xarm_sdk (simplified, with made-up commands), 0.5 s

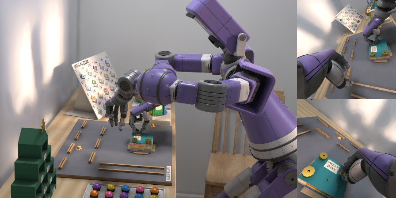R 467 24 77, 0 -1 -100, 100 0 0, 6, tips 16 35 124, 23 59 126, 6 53 124, -10 41 60. L 534 255 180, 0 0 -100, -58 82 0, 32, tips 15 -23 124, 23 -70 125, 6 -70 125, -10 -40 66. Base. Camera 365 1854 763, 4 -96 -28, -100 -5 6
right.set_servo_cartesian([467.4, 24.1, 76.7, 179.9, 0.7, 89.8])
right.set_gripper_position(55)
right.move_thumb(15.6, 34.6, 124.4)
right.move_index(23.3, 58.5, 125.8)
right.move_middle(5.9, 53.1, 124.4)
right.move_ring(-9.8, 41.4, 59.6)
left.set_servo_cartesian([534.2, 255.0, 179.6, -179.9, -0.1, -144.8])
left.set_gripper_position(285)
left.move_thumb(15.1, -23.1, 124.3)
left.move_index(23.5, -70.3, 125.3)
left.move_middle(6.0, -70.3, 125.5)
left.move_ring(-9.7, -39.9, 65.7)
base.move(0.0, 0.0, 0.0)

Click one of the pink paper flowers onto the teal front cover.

right.set_servo_cartesian([467.9, 24.5, 67.3, 179.4, -0.3, 91.1])
right.set_gripper_position(0)
right.move_thumb(16.8, 38.9, 123.5)
right.move_index(22.5, 54.1, 124.4)
right.move_middle(5.9, 52.5, 124.2)
right.move_ring(-9.8, 41.4, 59.7)
left.set_gripper_position(284)
left.move_thumb(15.5, -22.8, 124.3)
left.move_index(23.3, -69.9, 125.3)
left.move_middle(6.0, -70.3, 125.4)
left.move_ring(-9.8, -40.2, 65.4)
base.move(-0.1, 0.0, 0.0)
